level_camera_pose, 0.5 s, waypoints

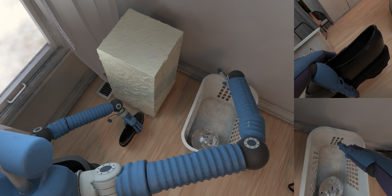R 407 1298 580, -45 87 -20, 79 50 36, 47, tips 78 101 98, 36 157 114, 6 170 120, -24 160 116. L -149 1597 467, 3 98 -20, -86 13 49, 82, tips 15 3 146, 23 -93 142, 6 -95 142, -10 -98 137. Camera 1713, -2 91 40, 100 2 0
R602825395455587480579550536047t500500500i500500500m500500500r500500500 L463899367503598480414513549082t500500500i500500500m500500500r500500500

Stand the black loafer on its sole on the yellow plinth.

R602825395455587480579550536048t499500500i500501500r500501499 L463897366504598480414513548054t500483502i499514500m500507500r500505500
